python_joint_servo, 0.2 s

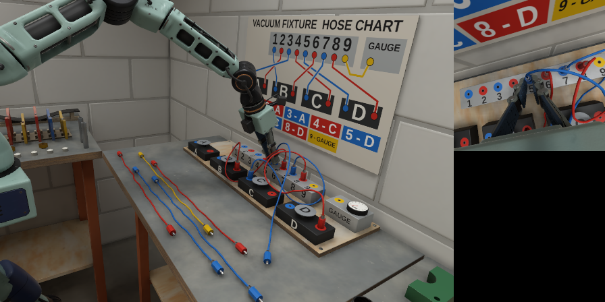R joints -8 55 -35 78 54 33 -37, 736 -164 929, 45 -9 -89, -20 -98 0, 14. Torso joints 386. Base. Camera -4 -705 1287, 66 66 -36, 72 -69 6
arm.servo_j([-0.134, 0.968, -0.616, 1.361, 0.935, 0.577, -0.644])
arm.gripper.move(0.014)
torso.move(0.386)
base.move(0.000, 0.000, 0.000)

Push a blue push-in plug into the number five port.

arm.gripper.move(0.024)
